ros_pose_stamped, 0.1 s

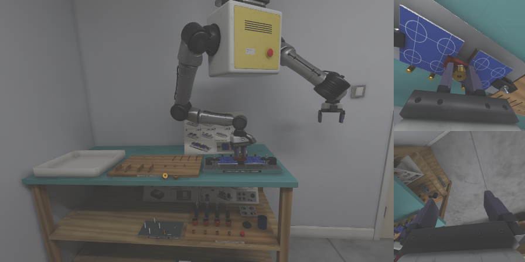R -119 -560 1037, 1 0 -100, -76 -65 -1, 94. L 24 2 899, 0 0 -100, 26 97 0, 27. Base. Camera -714 638 1228, 87 -45 -20, -47 -88 -4
right_pose: {position: {x: -0.1191, y: -0.5598, z: 1.0370}, orientation: {x: -0.908, y: 0.419, z: -0.002, w: 0.002}}
right_gripper: {position: 0.0940}
left_pose: {position: {x: 0.0239, y: 0.0019, z: 0.8985}, orientation: {x: -0.131, y: -0.991, z: 0.000, w: 0.002}}
left_gripper: {position: 0.0266}
base: {forward: 0.0000, left: 0.0000, turn_left: 0.000}

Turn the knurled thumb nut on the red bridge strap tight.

right_pose: {position: {x: -0.1194, y: -0.5599, z: 1.0372}, orientation: {x: -0.907, y: 0.420, z: -0.001, w: 0.003}}
left_pose: {position: {x: 0.0239, y: 0.0018, z: 0.8977}, orientation: {x: -0.301, y: -0.954, z: -0.001, w: 0.002}}
left_gripper: {position: 0.0416}
base: {forward: 0.0001, left: 0.0000, turn_left: 0.000}
